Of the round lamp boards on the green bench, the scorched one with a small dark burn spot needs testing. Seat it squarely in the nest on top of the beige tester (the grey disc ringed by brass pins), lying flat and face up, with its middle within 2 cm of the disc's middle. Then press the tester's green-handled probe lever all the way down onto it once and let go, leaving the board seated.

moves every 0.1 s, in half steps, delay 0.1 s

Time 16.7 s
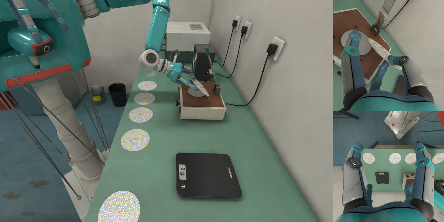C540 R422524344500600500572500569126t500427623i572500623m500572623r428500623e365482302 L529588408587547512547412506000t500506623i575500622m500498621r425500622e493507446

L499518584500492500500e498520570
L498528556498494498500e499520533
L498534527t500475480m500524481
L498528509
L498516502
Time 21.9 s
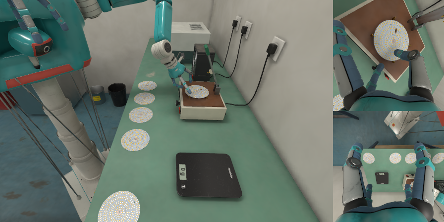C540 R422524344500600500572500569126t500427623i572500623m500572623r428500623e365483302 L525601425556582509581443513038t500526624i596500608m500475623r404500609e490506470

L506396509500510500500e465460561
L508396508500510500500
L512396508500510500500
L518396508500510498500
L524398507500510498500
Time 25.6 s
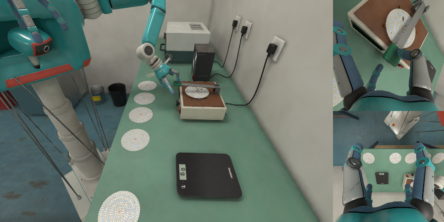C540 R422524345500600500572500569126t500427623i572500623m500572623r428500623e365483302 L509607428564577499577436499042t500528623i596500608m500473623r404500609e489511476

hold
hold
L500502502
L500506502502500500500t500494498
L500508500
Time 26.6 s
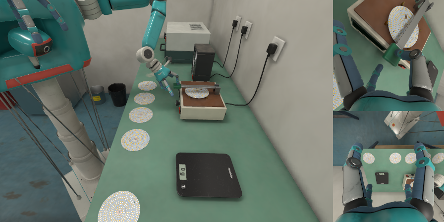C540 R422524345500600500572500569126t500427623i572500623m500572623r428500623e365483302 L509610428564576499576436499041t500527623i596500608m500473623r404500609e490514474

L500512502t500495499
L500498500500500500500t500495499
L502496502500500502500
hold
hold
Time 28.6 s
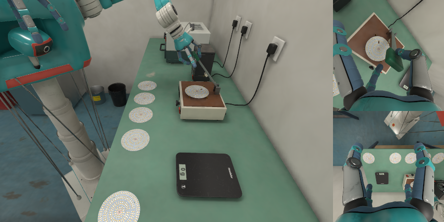C540 R422524345500600500572500569126t500427623i572500623m500572623r428500623e365483302 L533571428558581500581442498043t500529623i596500608m500473623r404500609e478498491

L541450499t500511499
L516434500t500509499
L492422502t500503500
L460422503t500499500
L435430503
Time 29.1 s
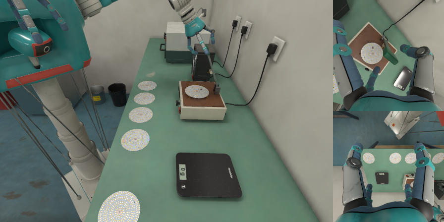C540 R422524344500600500572500569126t500427623i572500623m500572623r428500623e365483302 L541559428556583499583444498066t500541623i596500608m500461623r404500609e477496491

L427444502500500498500
L431458501
L443472503
L460480503
L478488501
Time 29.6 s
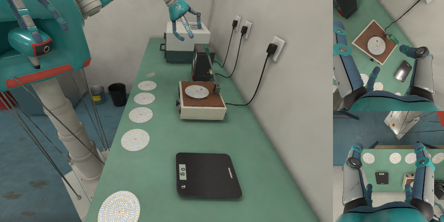C540 R422524345500600500572500569126t500427623i572500623m500572623r428500623e365483302 L523543428557582499582443498065t500539623i596500608m500461623r404500609e471496498

L492494500
hold
hold
hold
hold
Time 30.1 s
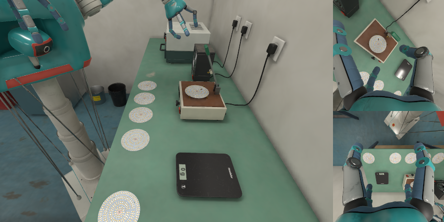C540 R422524345500600500572500569126t500427623i572500623m500572623r428500623e365483302 L521542428557582499582443498065t500539623i596500608m500461623r404500609e471496498

hold
hold
hold
hold
hold
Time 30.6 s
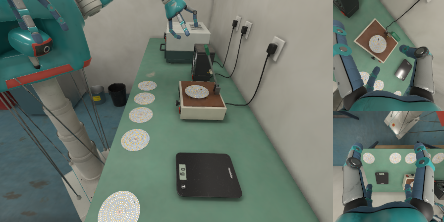C540 R422524345500600500572500569126t500427623i572500623m500572623r428500623e365483302 L521542428557582499582443498065t500539623i596500608m500461623r404500609e471496498

hold
hold
hold
hold
hold
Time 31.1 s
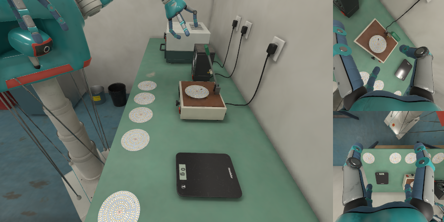C540 R422524345500600500572500569126t500427623i572500623m500572623r428500623e365483302 L521542428557582499582443498065t500539623i596500608m500461623r404500609e471496498

done
